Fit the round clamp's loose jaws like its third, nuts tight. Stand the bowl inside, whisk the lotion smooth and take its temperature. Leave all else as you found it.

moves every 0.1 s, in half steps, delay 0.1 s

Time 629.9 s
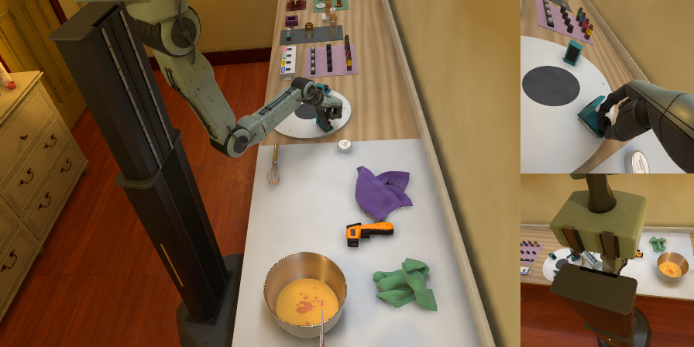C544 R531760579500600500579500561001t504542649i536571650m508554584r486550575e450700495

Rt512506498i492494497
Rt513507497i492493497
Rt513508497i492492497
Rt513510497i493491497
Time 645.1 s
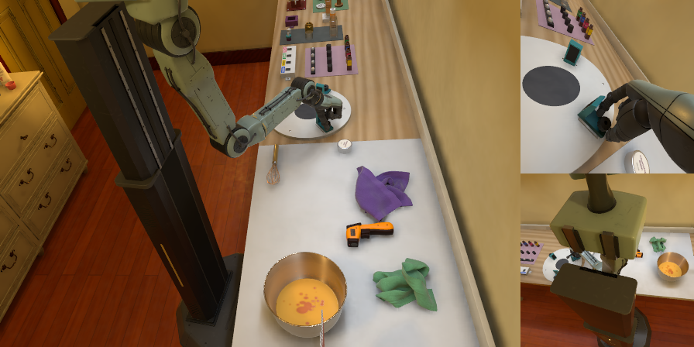C544 R531760579500600500579500561000t502543648i538571649m508554584r486550575e450700495

Rt510506500i495493498
hold
hold
Ri496493498
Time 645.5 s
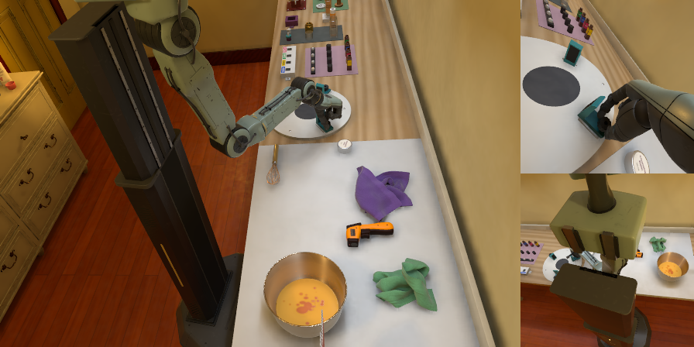C544 R531760579500600500579500561002t504542649i536571650m508554584r486550575e450700495

Rt509507499
hold
Rt509507499i496492497
Ri496492497
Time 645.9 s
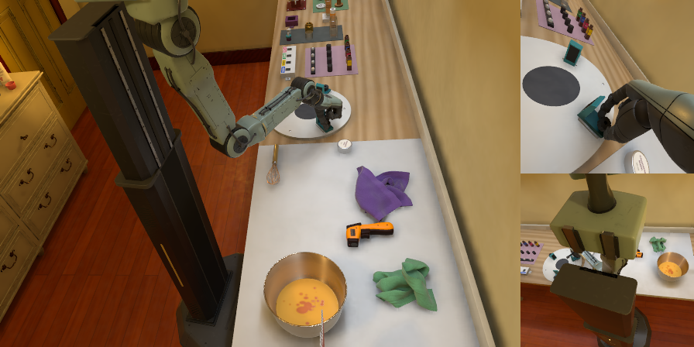C544 R531760579500600500579500561003t505540649i536572651m508554584r486550575e450700495

hold
Rt504508499i498493498
Rt499502499i501499499
Rt495498500i503503500
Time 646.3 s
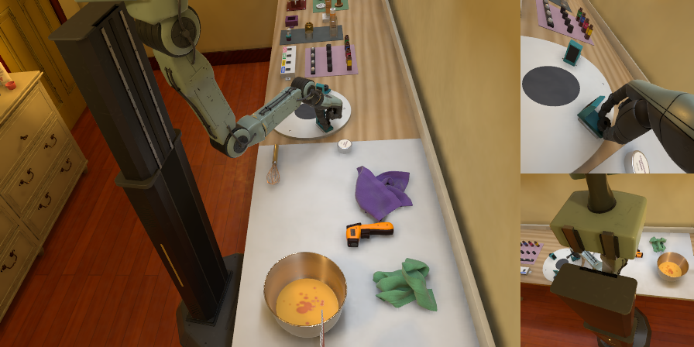C544 R531760579500600500579500561004t505540649i535573650m508554584r486550575e450700495

Rt497496500i501504500
Rt504494500i496507500
Rt511493500i489507500
Rt515494500i487506500
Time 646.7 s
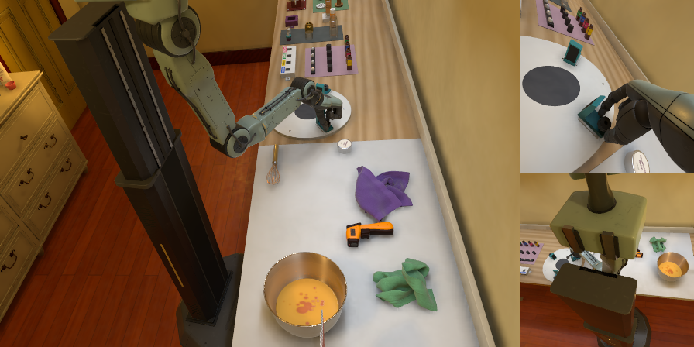C544 R531760579500600500579500561012t506535649i534579650m508554584r486550575e450700495

Rt499501500i501499500
Rt499500500i501499500m500499502r500499502
Rt504498500i494501500m500499505r500499505
Rt509496500i491502500
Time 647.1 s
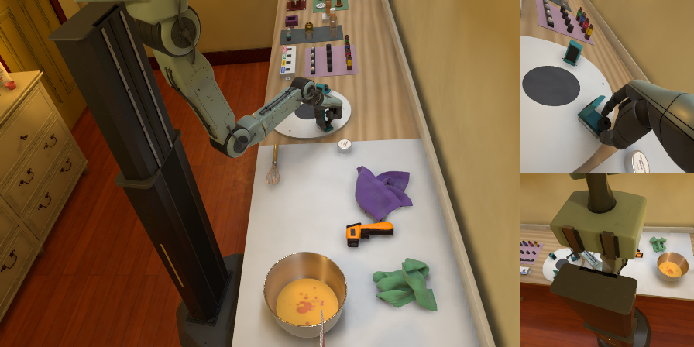C544 R531760579500600500579500561015t511533649i529581650m508553586r486549576e450700495

hold
Rt502503500i498499500
Rt500507500i499495500
Rt500507500i500494500
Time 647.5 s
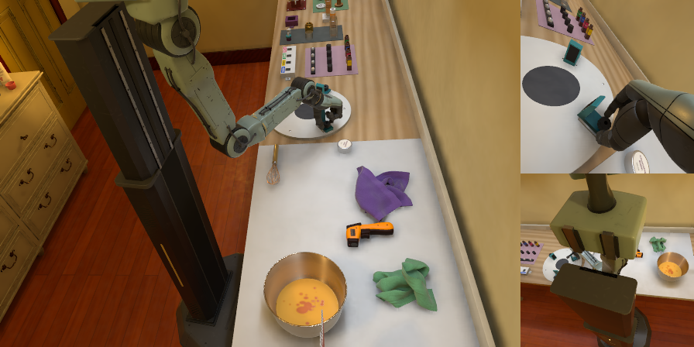C544 R531760579500600500579500561017t519531649i521582650m508553589r486549580e450700495

Rt500506500i500493500
Rt501503499i501496499
Rt501507498i501492498m500500498r500500498
Rt501511497i502489497m500499496r500500496
Ri502489497
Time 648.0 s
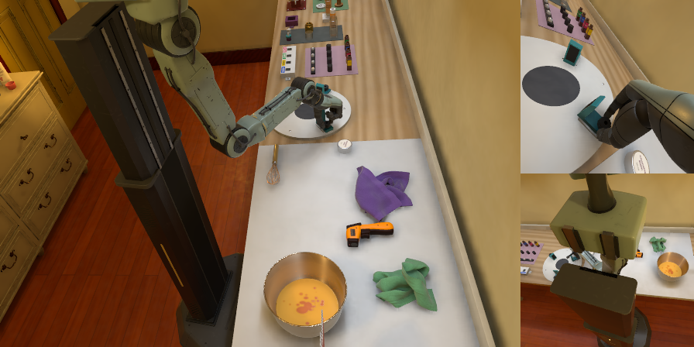C544 R531760579500600500579500561012t520535649i520579651m508553587r486549578e450700495

Rt501511497m500500496r500500496
Rm500500496r500500497
Ri501489497m500500496r500500497
Rm500500496r500501497
